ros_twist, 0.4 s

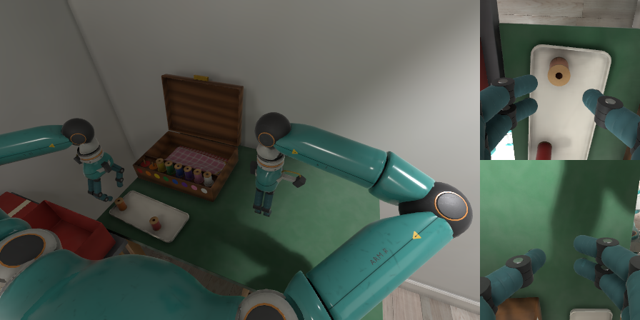R 394 -180 962, 0 0 -100, -99 14 0, 24, tips 0 -21 146, 12 20 146, -12 20 147. L 394 327 883, 1 0 -100, 99 -15 1, 40, tips 0 29 146, 12 -28 146, -12 -28 146. Base. Camera 1 -219 1479, 71 20 -68, 24 -97 -3

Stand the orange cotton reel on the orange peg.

right_twist: {linear: {x: 0.000, y: 0.000, z: 0.000}, angular: {x: 0.00, y: 0.00, z: 0.00}}
right_gripper: {position: 0.024}
right_thumb: {thumb_x: 0.000, thumb_y: 0.000, thumb_z: 0.000}
right_index: {index_x: 0.000, index_y: 0.000, index_z: 0.000}
right_middle: {middle_x: 0.000, middle_y: 0.000, middle_z: 0.000}
left_twist: {linear: {x: 0.003, y: 0.002, z: -0.063}, angular: {x: 0.00, y: 0.00, z: 0.00}}
left_gripper: {position: 0.040}
left_thumb: {thumb_x: 0.000, thumb_y: 0.000, thumb_z: 0.000}
left_index: {index_x: 0.000, index_y: 0.000, index_z: 0.000}
left_middle: {middle_x: 0.000, middle_y: 0.000, middle_z: 0.000}
cmd_vel: {linear: {x: 0.000, y: 0.000}, angular: {z: 0.000}}
